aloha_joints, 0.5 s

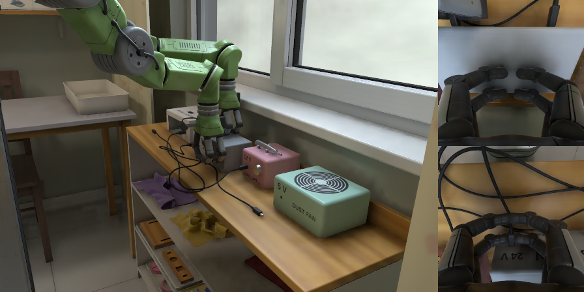R joints -27 -2 31 51 28 -95 -34, 440 -14 31, 1 0 -100, 0 100 0, 0, tips 18 -6 130, 18 4 129, -18 12 130, -18 -11 130. L joints -15 23 8 56 147 103 72, 549 74 78, 1 0 -100, 0 100 0, 10, tips 18 14 126, 18 -12 126, -18 -12 127, -18 12 127. Torso joints 842. Base. Camera -25 -915 436, 46 83 -33, 88 -48 1
[-0.259, 0.394, 0.133, 0.977, 2.574, 1.804, 1.261, 0.08, 0.018, 0.014, 0.126, 0.018, -0.012, 0.126, -0.018, -0.012, 0.127, -0.018, 0.012, 0.127, -0.473, -0.035, 0.548, 0.884, 0.497, -1.662, -0.599, 0.00, 0.018, -0.006, 0.130, 0.018, 0.004, 0.129, -0.018, 0.012, 0.130, -0.018, -0.011, 0.130, 0.842, 0.000, 0.000, 0.000]

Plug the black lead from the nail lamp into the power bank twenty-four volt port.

[-0.256, 0.410, 0.109, 0.946, 2.593, 1.765, 1.276, 0.15, 0.018, 0.017, 0.130, 0.018, -0.017, 0.130, -0.018, -0.017, 0.130, -0.018, 0.017, 0.130, -0.471, -0.032, 0.548, 0.880, 0.502, -1.668, -0.598, 0.15, 0.018, -0.017, 0.130, 0.018, 0.017, 0.130, -0.018, 0.017, 0.131, -0.018, -0.017, 0.130, 0.841, 0.000, 0.000, 0.000]
